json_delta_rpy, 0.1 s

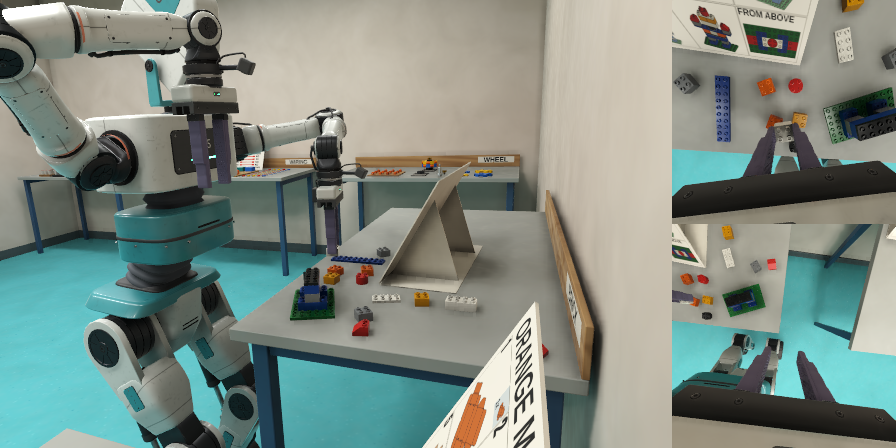R 319 -190 313, 0 0 -100, 0 -100 0, 48. L 390 175 84, 0 0 -100, 24 -97 0, 30. Base. Camera 864 -882 411, -39 89 -22, 92 39 -5

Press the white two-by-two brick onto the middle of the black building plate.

{"left": {"position": {"x": 2.1, "y": -12.6, "z": 3.3}, "rotation": {"roll": 0.1, "pitch": 0.0, "yaw": -7.8}, "grip": 0.00}}
